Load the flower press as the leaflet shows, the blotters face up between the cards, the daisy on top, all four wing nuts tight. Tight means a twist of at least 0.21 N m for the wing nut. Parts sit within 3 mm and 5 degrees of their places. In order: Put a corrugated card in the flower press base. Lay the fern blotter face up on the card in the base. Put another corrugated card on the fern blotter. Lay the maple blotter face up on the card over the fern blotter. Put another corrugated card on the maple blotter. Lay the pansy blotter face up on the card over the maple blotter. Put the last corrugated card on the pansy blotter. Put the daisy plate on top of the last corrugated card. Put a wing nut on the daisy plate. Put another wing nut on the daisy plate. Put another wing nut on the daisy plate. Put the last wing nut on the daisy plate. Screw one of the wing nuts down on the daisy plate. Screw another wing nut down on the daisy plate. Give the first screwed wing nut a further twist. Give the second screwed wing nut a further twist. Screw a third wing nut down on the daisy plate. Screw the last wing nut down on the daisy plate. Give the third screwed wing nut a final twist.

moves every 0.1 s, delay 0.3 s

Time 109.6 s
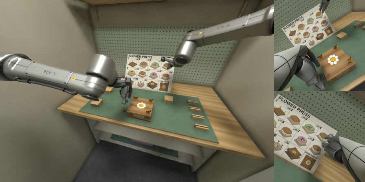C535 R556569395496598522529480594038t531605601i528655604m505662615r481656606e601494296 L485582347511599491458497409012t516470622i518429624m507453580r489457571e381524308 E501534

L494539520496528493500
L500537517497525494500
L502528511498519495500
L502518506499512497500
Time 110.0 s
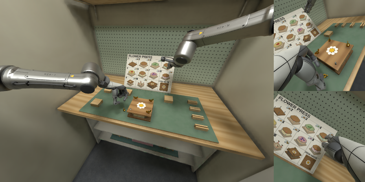C535 R556569395496598522529480594038t531605601i528655604m505662615r481656606e601494296 L478597356514597479423497436012t516470622i518429624m507453580r489457571e376534307 E501534

R500500498 L501508502
L501503500
L500500499501500500500
hold
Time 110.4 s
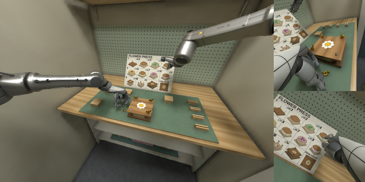C535 R556569395496598522529480594038t531605601i528655604m505662615r481656606e601494295 L479605360514595474412500452012t516470622i518429624m507453580r489457571e379542311 E501534

L500501499t500499500i500502500
L501506500500501500500t501495500i501505500
L501511500i501505500
L500515499t501495500i501505500
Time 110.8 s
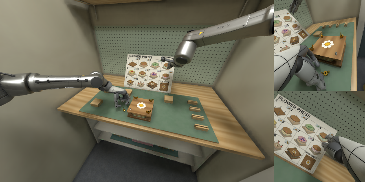C535 R556569395496598522529480594038t531605601i528655604m505662615r481656606e601494296 L479605360514596474412501452012t516469622i518429624m507453580r489457571e379542311 E501534

L500516499t501495500i501505500e503503503
L501511499i500505500e502502502
L501505499t501496500i500505500
Lt501496500i500505500
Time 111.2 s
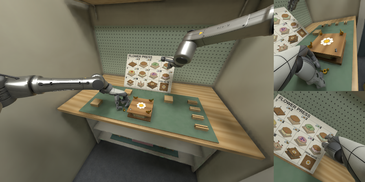C535 R556569395496598522529480594038t531605601i528655604m505662615r481656606e601494296 L479611360514596474412500453003t517464622i519435624m507453580r489457571e380544312 E501534

Lt501496500i501505500
Lt501496500i501506499
Lt500499500
Lt500497499i500503498
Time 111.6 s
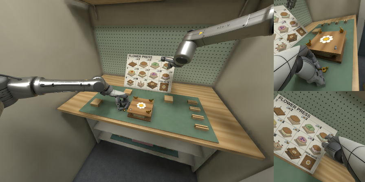C535 R556569395496598522529480594038t531605601i528655604m505662615r481656606e601494296 L479612360514596474412500453000t518459622i519441624m507453580r489457571e380545312 E501534

Lt501494497i501506496m500500497r500500497
Lt501491496i502508495
Lt501492497m500500496r500500497
Lt501492497m500500497r500500497
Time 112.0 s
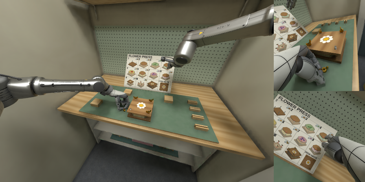C535 R556569395496598522529480594038t531605601i528655604m505662615r481656606e601494296 L479612360514596474412500453000t518458622i519443624m507453579r489457570e380545312 E501534

Lt500492497m500500497r500500497
Lt501492497m500500497r500500497
Lt501492497m500500497r500499497
L500500499
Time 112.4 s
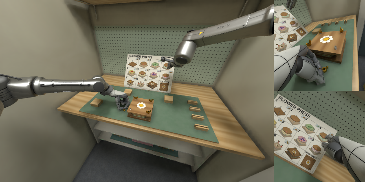C535 R556569395496598522529480594038t531605601i528655604m505662615r481656606e601494296 L479612360514596474412500453000t518457622i521443623m507453575r489457566e380545312 E501534

L500496499t501492497i500508496m500500497r500499497
L500491498500499500500
L501482496500494500500m500500497r500499498
L502473493501488500500
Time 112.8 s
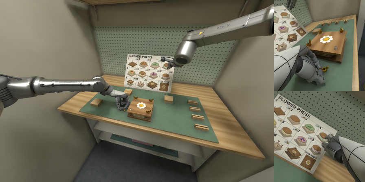C535 R556569395496598522529480594038t531605601i528655604m505662615r481656606e601494296 L479612360514596474412500453000t519457621i521443623m507453572r489456563e380544312 E501534

L503465489501481501500t501492497m500499498r500498499
L506465485501475501500
L510471483501471500500
L513481482501471499500
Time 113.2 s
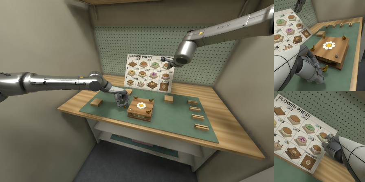C535 R556569395496598522529480594038t531605601i528655604m505662615r481656606e601494296 L480600357518596478421500438000t518457621i519443623m507453569r489454561e377536308 E501534

L515495482501475499500
L516507483501480499500
L511510489501488500500
L506508495501495500500
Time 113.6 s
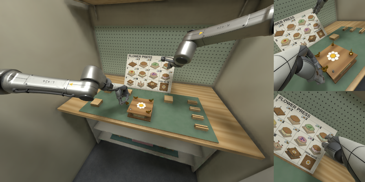C535 R556569395496598522529480594038t531605601i528655604m505662615r481656606e601494296 L485591351525596489452502412000t518457621i519443623m507452568r489453560e375533306 E501534

hold
hold
hold
L500502498501500501500
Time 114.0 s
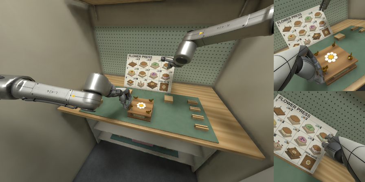C535 R556569395496598522529480594038t531605601i528655604m505662615r481656606e601494296 L488595348526596493463503407000t518457621i519443623m507452568r489453560e378538310 E501534

L500504498503500503500
L500505499
L501505499502500502500
L500506499
L500508499
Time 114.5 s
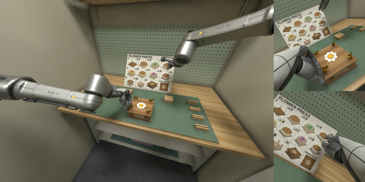C535 R556569395496598522529480594038t531605601i528655604m505662615r481656606e601494296 L488595348524597495462505407000t518457621i519443623m507452568r489453560e378538310 E501534

L500507499
L500505499
hold
hold
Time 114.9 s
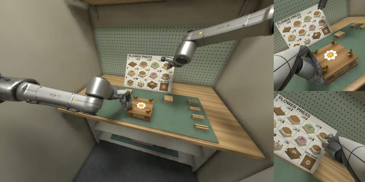C535 R556569395496598522529480594038t531605601i528655604m505662615r481656606e601494296 L488598348523597496462505407000t518457622i519443623m507452568r489453560e379541311 E501534

Rt500499501i499496505m500499500
Rt498492503i493476521m499479514r500491509
Rt496477501i490442533m499425517r502450525
Rt494458492i492413526m501394482r506403505
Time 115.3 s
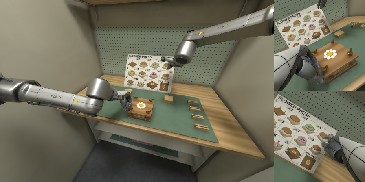C535 R556569395496598522529480594037t530605601i528654605m505661616r481656606e601494296 L488599348523597496462505407000t519457621i519443623m507452568r489453560e379541311 E501534

Rt493452487i497421509m503414450r508403462
Rt496467486i500455499m502461450r506440445
Ri501482497
Rt500496495i500497499m501499493
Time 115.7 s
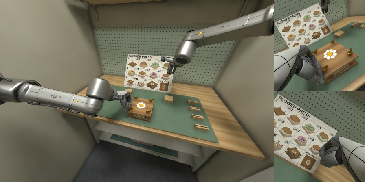C535 R556570395496598522529480594000t524564600i517576639m505555606r487560613e601494296 L488599348523597496462505407000t519457621i519443623m507452568r489453560e379541311 E501534

Rt500497497i500496499r500500494
R497502496500499500500i500496499 Lt500496499i500504499
R491505490500498500500m500500499 L500501499t500501500i500501500
R481510481500497500500 L500500499i500499500
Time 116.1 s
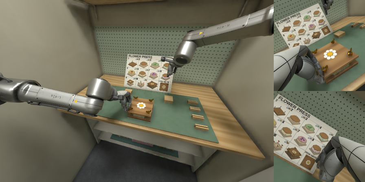C535 R556569395496598522529480594000t522549589i518555635m507547581r489543574e601494296 L488599348523597496462505407000t519457621i519443623m507452568r489453560e379541311 E501534

R470517471500495500500t500500499 L500500499
R462522463500493500500i500499500 L500499499t500501500i500499500
R458524460500492500500e482493505 Li500499500
R459524461500492500500e479494507 Lt499505500i499495500m500500501
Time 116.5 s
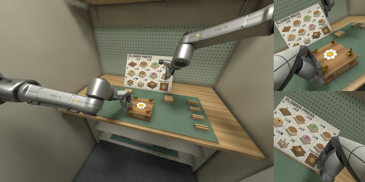C535 R548574387495597522525480595000t523548587i518552635m507547580r489543572e599492295 L488598348523597496462505407000t518459622i519441624m507452568r489453560e379541311 E501534

R462523463500493500500 Lt499509500i499490499m500501506r500502505
R471519470500494500500 L500495499t499510500i499490499m500502508r500503507
R482512481499496500500 L500485499500501499500t499506500i499493500m500501508r500503507
R491507490 L501475500499506497500m500500506r500501506e495479490
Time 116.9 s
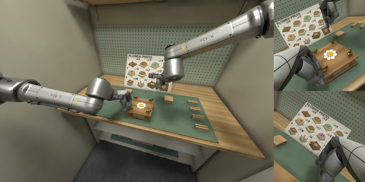C535 R530584371492597522514479597000t523548587i519551634m507547580r489543572e591490298 L488598348523597496462505407002t517463622i519436624m507453570r489454561e379540311 E501534

L504469502498514495500
L511472505498521492500m500499503r500500503
L519484509498525490500t500500501
L522498516497527489500
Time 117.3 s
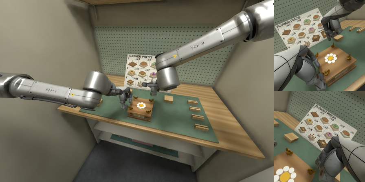C535 R524587366492597521510480597000t523548587i519551634m507547580r489543572e588490300 L489588348526596492453505412011t517469622i518429624m507454579r489456570e377533308 E501534

L522509523497527488500e518516521
L520516526498526488500e522543529
L515522527498524489500
L510524521498519491500
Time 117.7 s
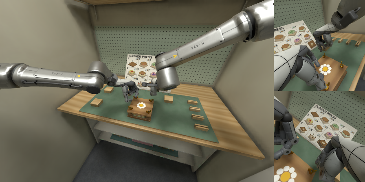C535 R524587366492597521510480597000t523548587i519551634m507547580r489543572e588491300 L498586354534591476424511436012t516469623i518429624m507453580r489457571e382533312 E501534

L505524512499512494500
L502522505500506497500
L501518501
L500512500
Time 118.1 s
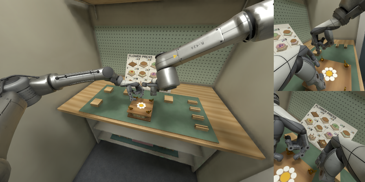C535 R525587366492598521510480598000t523548587i519551634m507547580r489543572e588490300 L503595362537585463411520459012t516469623i518429624m507453580r489457571e391555321 E501534

L499510499
Lt500501500
hold
Lt500502501r500501502
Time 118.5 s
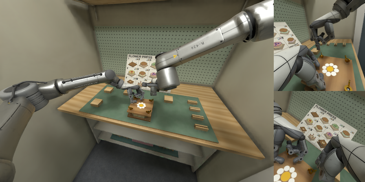C535 R525587366492597521510480597000t523548587i519551634m507547580r489543572e588491301 L503599363537585463410521461011t517468622i518429624m507453580r489456570e392558322 E501534

L499509499
Lt499503502
Lm499500501r500501503
hold
R500501501 Lt499504502
Lr500501502
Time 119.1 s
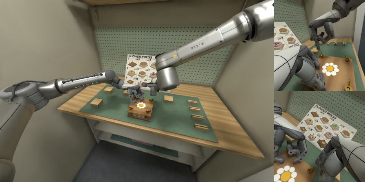C535 R525587366492597521510480597000t523548587i519551634m507547580r489543572e588491301 L503599364536586463410521461010t517468621i518429624m507453580r489456570e392558322 E501534

Lt499505503
hold
Lt499506503
R500502500 Lr499501500
R500505502 Lt499507503r499501499
R500510503
R500515502 Lt499508503m500500501
